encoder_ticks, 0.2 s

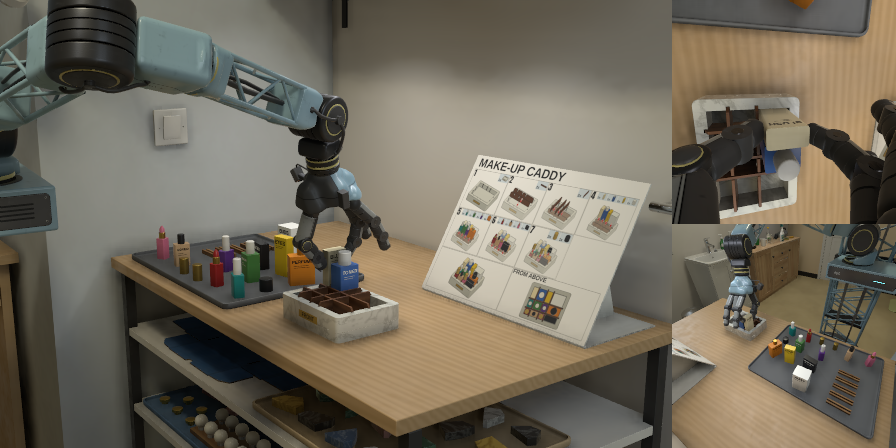R joints 83 72 77 111 -71 55 18, 640 -273 114, 22 19 -96, 97 4 23, 37, tips 0 -31 176, 30 94 176, 0 29 177, -30 95 176. Torso joints 531. Camera -156 -1680 544, 48 85 -22, 87 -50 -1
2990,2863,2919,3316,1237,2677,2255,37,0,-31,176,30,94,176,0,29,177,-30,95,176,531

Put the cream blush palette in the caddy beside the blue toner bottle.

2989,2865,2914,3316,1233,2673,2256,23,0,-18,172,30,94,176,0,11,172,-30,94,176,531
